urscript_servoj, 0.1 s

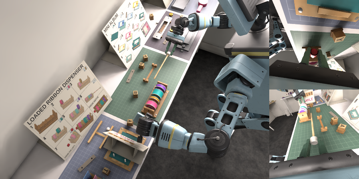R joints 83 16 -56 83 -83 61 -54, 526 87 61, -12 88 -46, 99 14 1, 24. L joints -42 79 64 90 -56 71 74, 399 553 53, 29 -53 -80, 96 12 26, 25. Torso joints 344. Base. Camera 104 1071 1235, 32 -45 -84, -83 -56 -1
servoj([1.4507, 0.2741, -0.9762, 1.4501, -1.4417, 1.0566, -0.9510]) # right
rq_move(198) # right
servoj([-0.7289, 1.3855, 1.1129, 1.5780, -0.9828, 1.2351, 1.2871]) # left
rq_move(198) # left
set_torso([0.344])
set_base([0.000, 0.000, 0.0000])

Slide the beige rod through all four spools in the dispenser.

servoj([1.4371, 0.2849, -0.9787, 1.4793, -1.4479, 1.0466, -0.9380]) # right
rq_move(255) # right
rq_move(255) # left
set_base([0.000, 0.000, -0.0001])
